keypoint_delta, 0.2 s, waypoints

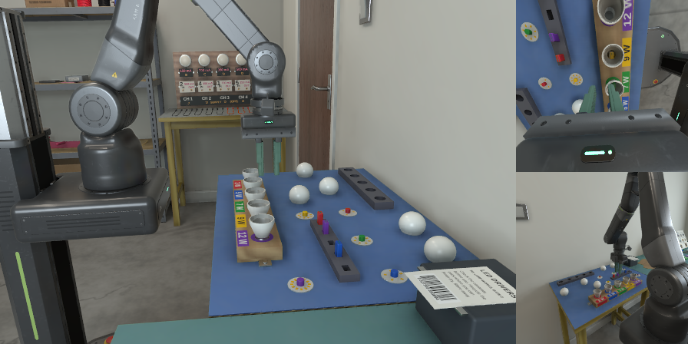R 18 227 781, 0 100 0, -100 0 -7, 22. Base. Camera 1148, -1 29 96, 100 2 0

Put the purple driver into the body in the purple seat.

R538510469499499500499499500 B500500500
